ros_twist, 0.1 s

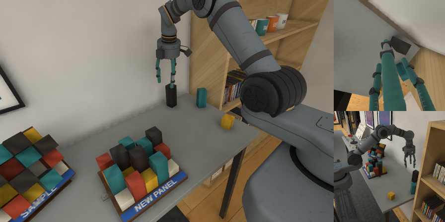R 708 -91 186, 15 -4 -99, 96 -25 16, 71. Base. Camera 89 398 557, 65 -49 -57, -63 -77 -5

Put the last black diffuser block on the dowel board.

twist: {linear: {x: 0.100, y: -0.118, z: -0.020}, angular: {x: -0.02, y: -0.03, z: 0.27}}
gripper: {position: 0.071}
cmd_vel: {linear: {x: 0.000, y: 0.000}, angular: {z: 0.00}}
